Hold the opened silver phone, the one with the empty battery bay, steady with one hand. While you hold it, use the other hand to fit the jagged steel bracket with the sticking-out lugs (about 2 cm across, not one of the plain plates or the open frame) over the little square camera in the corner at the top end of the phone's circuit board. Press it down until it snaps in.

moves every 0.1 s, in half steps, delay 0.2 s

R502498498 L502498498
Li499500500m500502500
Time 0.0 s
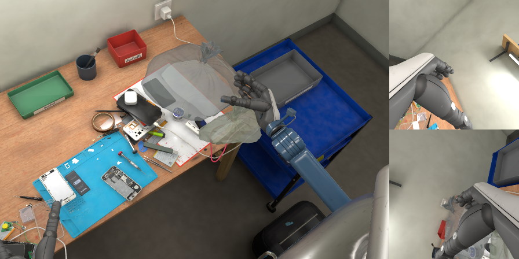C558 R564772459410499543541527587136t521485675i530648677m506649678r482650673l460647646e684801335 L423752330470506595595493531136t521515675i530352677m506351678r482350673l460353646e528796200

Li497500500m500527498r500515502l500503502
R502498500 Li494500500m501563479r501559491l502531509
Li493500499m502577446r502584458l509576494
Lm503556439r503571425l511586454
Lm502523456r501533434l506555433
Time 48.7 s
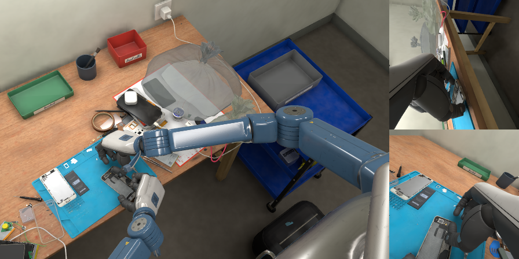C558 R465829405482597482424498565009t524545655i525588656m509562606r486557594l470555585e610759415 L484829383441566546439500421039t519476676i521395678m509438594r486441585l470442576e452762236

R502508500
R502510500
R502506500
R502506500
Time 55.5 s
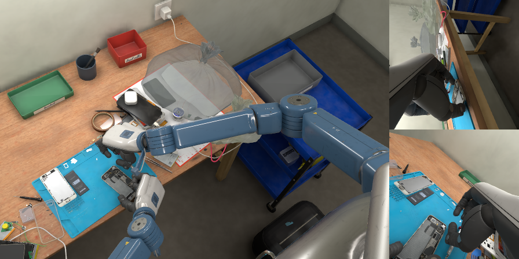C558 R468820409486599499414488550008t524545655i525588656m509562606r486557594l470555585e611752420 L484828383441566546439500421038t520476676i521395678m509438594r486441584l470442576e452762236

R511492509
hold
R502498500500500500500
hold
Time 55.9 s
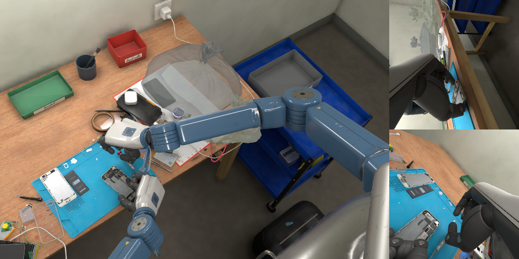C558 R470817412488599506410486541008t524545655i525588656m509562606r486557594l470555585e613748424 L484828383441566546439500421038t520476676i521395678m509438594r486441584l470442576e452762236

hold
hold
Rt505502501i499505503m500500501
Rt534519502i498525512m499501521r500499507l500500502
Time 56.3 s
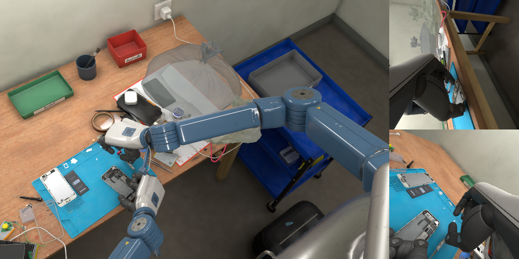C558 R470817412488599506410486541008t524545655i525588656m509562606r486557594l470555585e613748424 L484828383441566546439500421038t520476676i521395678m509438594r486441584l470442576e452762236

Rt559543491i501574507m497543565r498510545l499500519
Rt561565472i505595488m495617561r492567575l489531556
Rt532574456i510576476m499643519r490631548l476591552
Rt496564456i512537479m501606479r492630502l471610517
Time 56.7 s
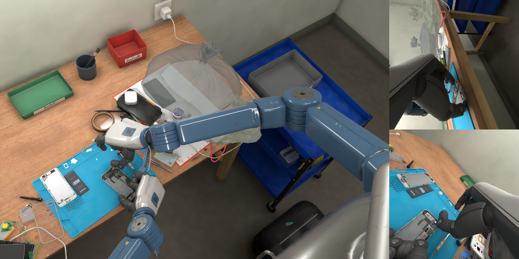C558 R470818412488599506410486541016t572573654i524640670m506579655r485558624l470554597e613748424 L484828383441566546439500421038t520476676i521395678m509438594r486441584l470442576e452762236

Rt484537474i509513489m502543475r497577474l481582484
Rt490512490i503500501m500508493l495531482
Rt498490509i492469524m499469519r500492506l500505496
Rt493469518i486422538m499401522r503438524l504470517
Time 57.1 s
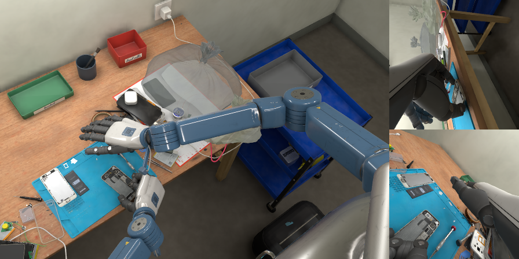C558 R470817412488599506410486541037t583646606i537697644m506710652r475697648l442666629e613748424 L484828383441566546439500421038t520476676i521395678m509438594r486441584l470442576e452762236

Rt477450518i490388528m502363474r508377498l515419514
Rt459439503i497405508m504392435r509379445l524394471
Rt460448492i501446495m504453436r507428430l520422445
Rt472466490i501482496r503481454l514471450
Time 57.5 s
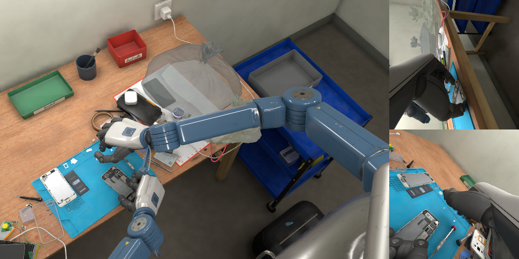C558 R470818412488599506410487541000t566608625i523603683m506584655r481598663l452608647e613748424 L484828383441566546439500421038t520476676i521395678m509438594r486441584l470442576e452762236

Rt488487494i500498499m500499491l505497480
Rt497498497i501494498r500500492l502499492
R502498500500498502500t497498498i500497499l500501494
R504498497501490508500i500497499r500501495
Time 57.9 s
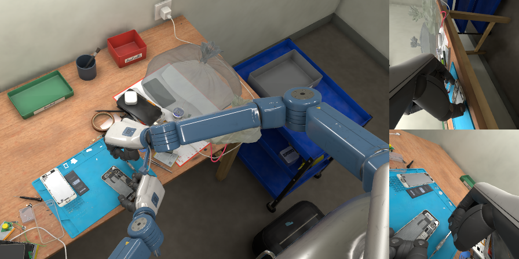C558 R470817412488599506410486541000t533565615i525570677m509562606r486556600l469554590e613748424 L484828383441566546439500421038t520476676i521395678m509438594r486441584l470442576e452762236

R505498495502482516500t497498499i499500500
R505498493501476520500i500501500
R503498492501474522500
R503500494501474522500
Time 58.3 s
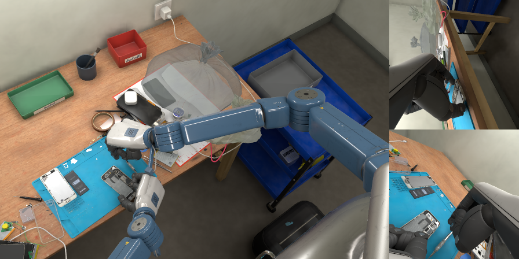C558 R470817411480598506408480533000t530563614i525567676m509562606r486557594l469555585e617749424 L484828383441566546439500421038t520476676i521395678m509438594r486441584l470442576e452762236

R505502491501474524500
R505502493501474524500
R505504493501474524500
R503506494501474522500
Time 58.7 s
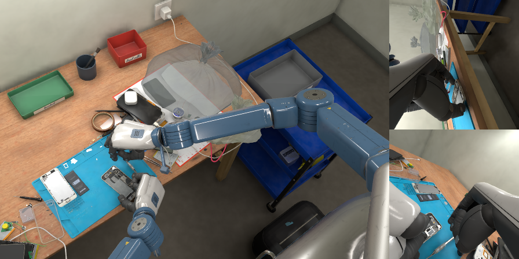C558 R469817409465594502407465515000t530563614i525568676m509562606r486557594l469555585e625750426 L484828383441566546439500421038t520476676i521395678m509438594r486441584l470442576e452762236

R503510494501472522500
R503514494501472522500
R503518496501474522500
R503526496500480518500
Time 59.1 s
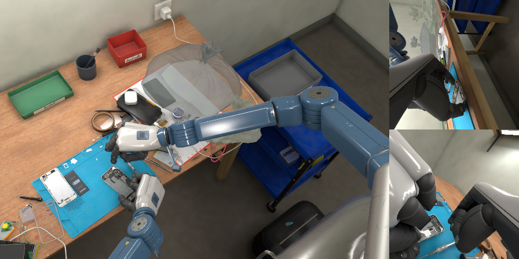C558 R468819408451587496413451496000t530563614i525568676m509562606r486557594l469555585e629749427 L484828383441566546439500421038t520476677i521395678m509438594r486441584l470442576e452762236

R504530497500486512500
R501524496
R500514498
R502508498500500500500
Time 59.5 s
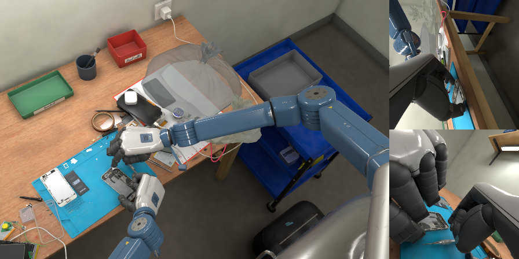C558 R468824407443581489420442484000t530563614i525568676m509562606r486557594l469555585e627749427 L484828383441566546439500421038t520476677i521395678m509438594r486441584l470442576e452762236

R504508499
R502506500
R502508500
R500510500
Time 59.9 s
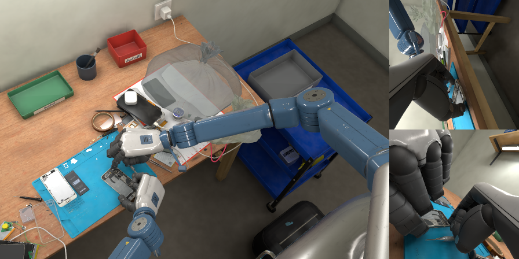C558 R468827406443581489420442484000t530563614i525568676m509562606r486557594l469555585e627750426 L484828383441566546439500421038t520476677i521395678m509438594r486441584l470442576e452762236

R502514500i499505502
R502520500
R502522500i499502501
Ri500496499
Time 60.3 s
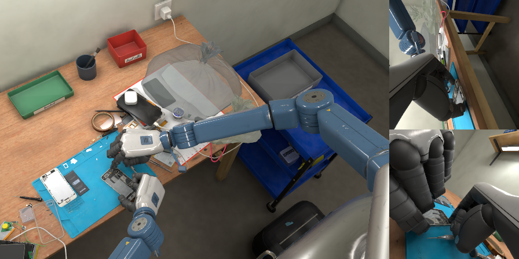C558 R468827407442581489421441484000t530563614i524572678m509562606r486557594l469555585e626751425 L484828383441566546439500421038t520476677i521395678m509438594r486441584l470442576e452762236

Ri501494498
Ri501493498
Ri501492497 Lt502494499
hold
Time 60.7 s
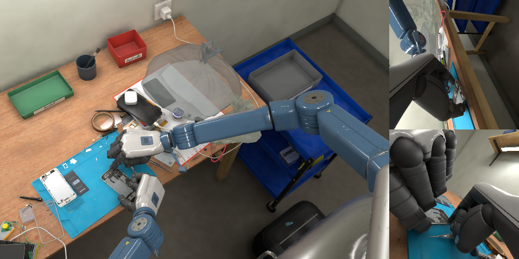C558 R468828406441580489421440484000t530563614i524572678m509562606r486557594l469555585e626752425 L484828383441566546439500421038t520476677i521395678m509438594r486441584l470442576e452762236

R502514500i501492497
R502504500i502488496
R502494500i502487495
R504484499i501491497
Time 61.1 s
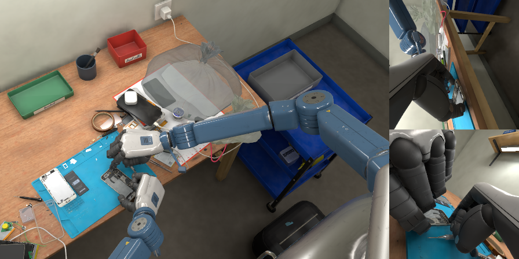C558 R468827406442580489421440484000t530563614i524572678m509562606r486557594l469555585e626752425 L484829383441566546439500421038t519476676i521395678m509438594r486441584l470442576e452762236

R504474499501506494500i501494498
R502466500500516486500i501496498
R500462500499524480500i499503501
R502466502499526478500i499505502
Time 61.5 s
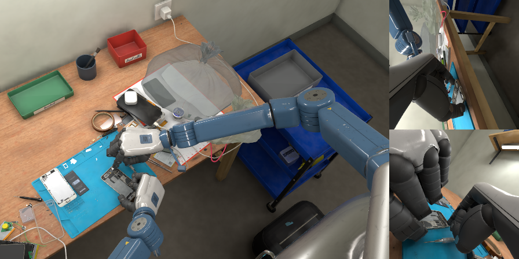C558 R468824407444582491419443487000t530563614i525563675m509562606r486557594l469555585e627750426 L484829383441566546439500421038t519476676i521395678m509438594r486441584l470442576e452762236

R505470505501524478500e494494501
R507474507501524478500i499503501e486490502
R508478511501526480500e482490502
R510484513501526478500e478490503
